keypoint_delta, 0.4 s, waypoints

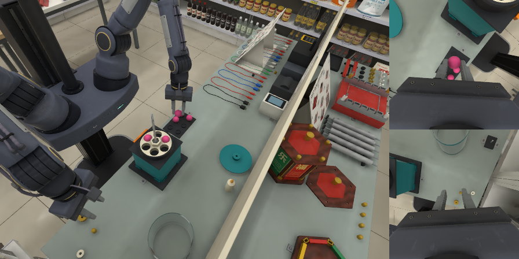R -236 613 178, 20 98 -4, -22 0 -98, 37. L -26 706 629, -1 98 -20, -100 0 7, 30. Base. Camera 865, 5 80 60, 100 -7 0

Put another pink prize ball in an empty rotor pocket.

R500500500 L446439408528500495468500500 B500500500
